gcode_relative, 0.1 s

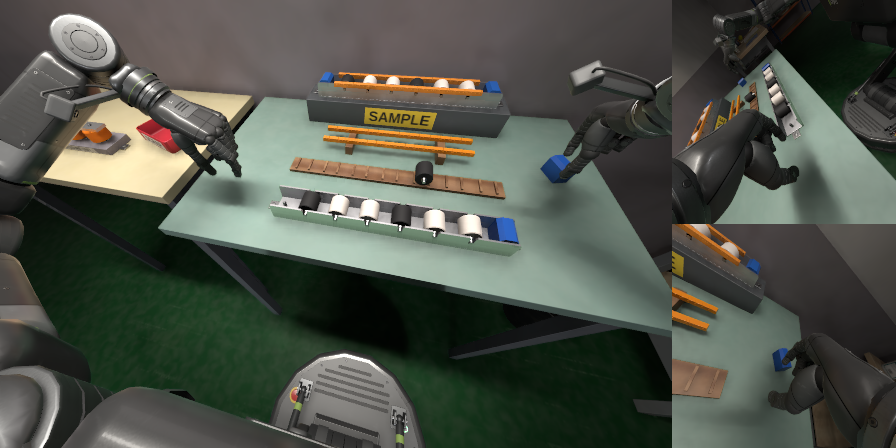R 586 -312 95, 7 -5 -100, 95 -30 8, 30, tips 15 15 124, 15 78 126, 6 44 74, -10 40 66, -21 39 60. L 441 330 92, 0 -10 -100, 0 100 -10, 28, tips 15 -17 124, 15 -77 126, 6 -43 74, -10 -40 66, -21 -39 59. Base. Camera 163 20 387, 55 17 -82, 23 -97 -4

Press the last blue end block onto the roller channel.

T1 G91 G1 X4.9 Y-3.4 Z0.3 A0.3 B0.1 C-4.2 S30.5
T2 G91 G1 X-0.2 Y5.5 Z0.1
